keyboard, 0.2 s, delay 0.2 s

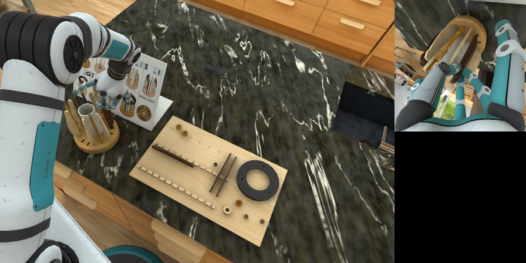R -289 760 608, -44 89 -13, 23 -3 -97, 5, tips 0 -10 147, 94 -30 143, 7 8 147, -7 9 147, -93 -31 143. Base. Camera 954, 6 83 55, 100 -7 0

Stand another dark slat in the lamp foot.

> d2 f10 w1 k1 e1 j1 x5
